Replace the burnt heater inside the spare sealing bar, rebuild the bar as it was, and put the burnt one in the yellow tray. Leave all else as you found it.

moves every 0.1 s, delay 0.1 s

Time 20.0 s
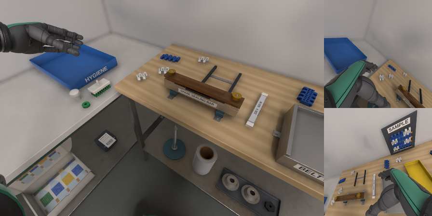C548 R605539298431551550571534562096t515488623i521606624m504606625r487607622l472604602e618567198 L440546351583551522532489406096t515512623i521394624m504394625r487393622l472396602e402586263 E513540

hold
E490496
E465487
E435476
E414468
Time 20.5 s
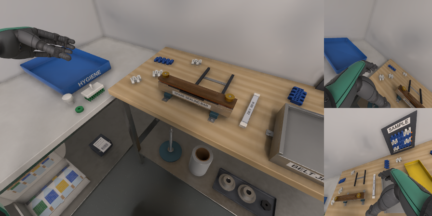C547 R600539305427551545566534567096t515488623i521606624m504606625r487607622l472604602e620567205 L432547346581551528538489408096t515512623i521394624m504394625r487393622l472396602e400586256 E509539

E415469
E438477
hold
hold
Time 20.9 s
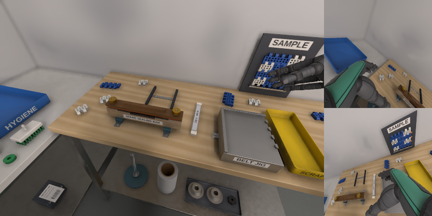C540 R570542331417551520542534584096t515488623i521606624m504606625r487607622l472604602e621570243 L398549317569551552565489425096t515512623i521394624m504394625r487393622l472396602e396589221 E490532

hold
hold
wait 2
R494502502503497496500 L505501501500502504500
R489504503505494491500 L510502503500504509500
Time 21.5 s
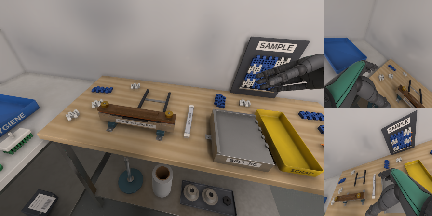C539 R567542333416552518539534585096t515488623i521606624m504606625r487607622l472604602e620570246 L396549313567551554567489427096t515512623i521394624m504394625r487393622l472396602e397589218 E488531

R485505504507492488500 L513502505500506513500
R483506505508491487500 L515502505500507514500
R481507506509490487500 L516503505501507515500
R481506505509490487500 L516503505501507515500
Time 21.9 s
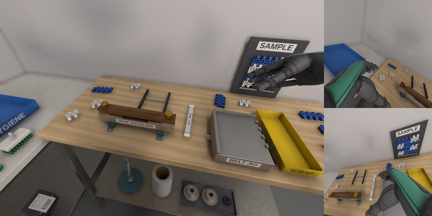C539 R562545334423563514534520592096t515488623i521606624m504606625r487607622l472604602e622566248 L401551315562562549562499422096t515512623i521394624m504394625r487393622l472396602e395587218 E488531

R482506505509490486500 L517503505500508515500
R482506505509490486500 L517503505500508515500
R481507505509491487500 L516503505500507515500
R481507505509491487500 L516503504501507515500
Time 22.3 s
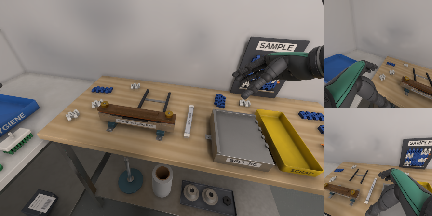C539 R555548337436576512522502598096t515488623i521606624m504606625r487607622l472604602e624560250 L407553317552574543552512415096t515512623i521394624m504394625r487393622l472396602e392584218 E488531

R481507504509490487500 L517503504501507515500
R481506504509490486500 L517504505500507515500
R481506505509491486500 L517503505500507515500
R482507505509491487500 L517504505501508515500
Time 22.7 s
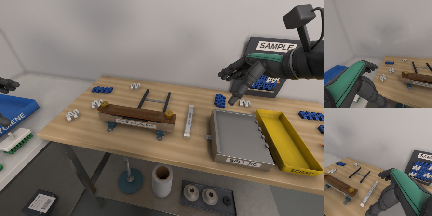C539 R548551338448584514508489599096t515488623i521606624m504606625r487607622l472604602e626551254 L413555319540583539540522411096t515512623i521394624m504394625r487393622l472396602e388579219 E488531

R482507504508490487500 L517504504501508515500
R481507504508490487500 L517504504500507515500
R481507504509491487500 L517504504500507515500
R481508504509491487500 L516504505501507515500
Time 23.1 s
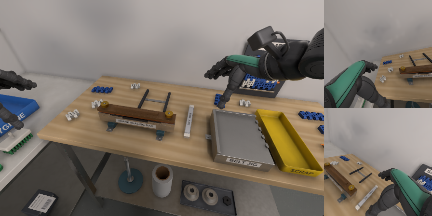C539 R540555341466592520489475596096t515488623i521606624m504606625r487607622l472604602e626535257 L420557321523591535522530407096t515512623i521394624m504394625r487393622l472396602e385574222 E488531

R482508504509490487500e490463512 L516504505501507514500
R483507504508491487500e488468514 L516503504500507513500
R485506503507492490500e488474512 L513503503500506511500
R488505502505494492500e490481510 L510502502500504509500
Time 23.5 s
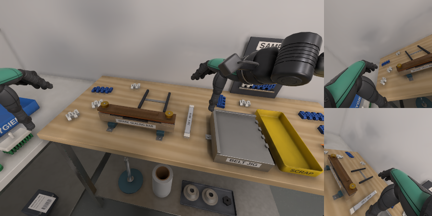C539 R533558343481594528470468590096t515488623i521606624m504606625r487607622l472604602e622519263 L427559323507594534506534406096t515512623i521394624m504394625r487393622l472396602e384570227 E488531

R494503501503497496500e495491505 L506501501
R498501500501499499500 L502500500501501501500
hold
L500499500500500500500
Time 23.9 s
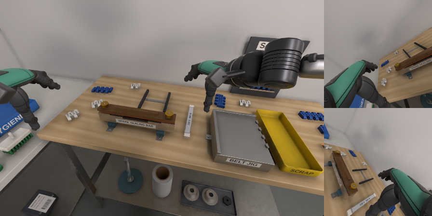C539 R529560344486594531463466586096t515488623i521606624m504606625r487607622l472604602e619514265 L429560323500594534500534406096t515512623i521394624m504394625r487393622l472396602e384570229 E488531

R501499500
hold
hold
L500500499 B500501499
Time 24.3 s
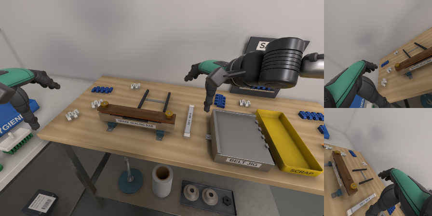C539 R530559344486594531463466586096t515488623i521606624m504606625r487607622l472604602e619514265 L429559323500594534500534406096t515512623i521394624m504394625r487393622l472396602e384570229 E488531

B502507492
B507519478
B513533462
B518544449
